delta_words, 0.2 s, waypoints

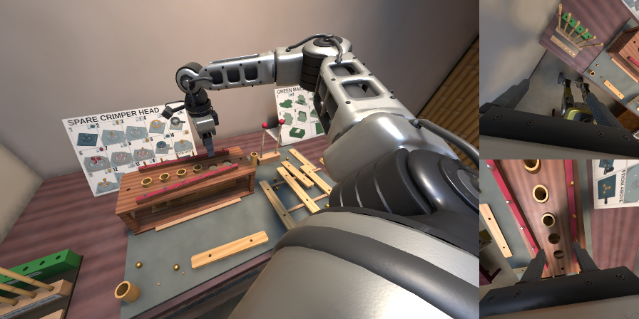R -103 307 425, 6 100 2, -39 0 92, 54. L -440 66 -63, 0 100 0, 70 0 72, 110. Base. Head -46 40. Camera 520, 0 64 76, 100 0 0

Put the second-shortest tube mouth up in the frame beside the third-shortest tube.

R right 80 down 10 away 60 tipaway 3 tipright 6 L right 0 B500500500 E500500
